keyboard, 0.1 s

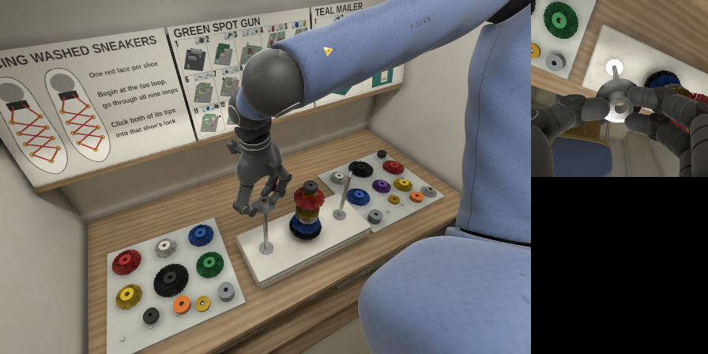R -14 484 426, 6 100 4, 69 -7 72, 16, tips 0 -22 158, 15 17 160, -15 17 160. Base. Camera 1542, -2 68 73, 100 2 0

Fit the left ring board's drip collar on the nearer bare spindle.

> f5 x15
